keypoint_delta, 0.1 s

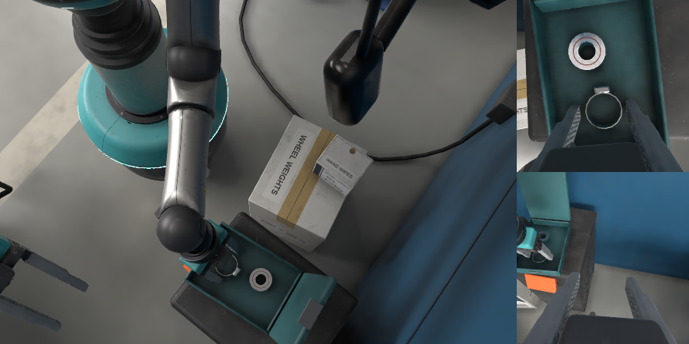R -278 739 -3, 62 68 -39, -53 -1 -85, 52. L -64 939 68, 22 97 -14, -56 0 -83, 52. Camera 1473, 0 97 25, 100 0 0

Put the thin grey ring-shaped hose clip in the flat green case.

R500500500 L500489499
